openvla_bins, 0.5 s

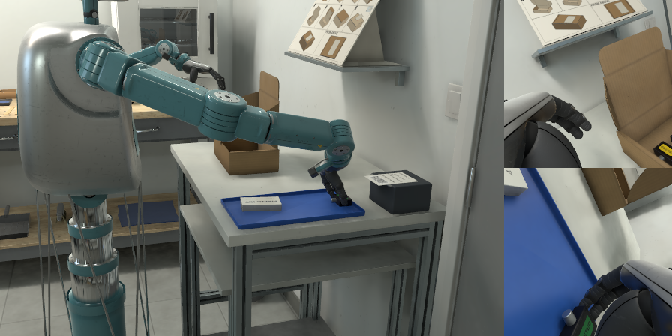R 227 74 1419, 35 86 38, -26 -30 92, 44, tips 15 14 124, 22 73 125, 5 73 125. L -153 -262 1897, 26 96 -11, -97 26 0, 80, tips 15 1 124, 21 -94 125, 4 -94 126. Base. Camera 1442, 1 -95 -30

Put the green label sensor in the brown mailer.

118 94 123 128 136 131 77 128 128 128 128 128 128 128 128 128 128 128 128 128 128 128 214 128 128 128 128 128 128 128 128 128 128 128 128
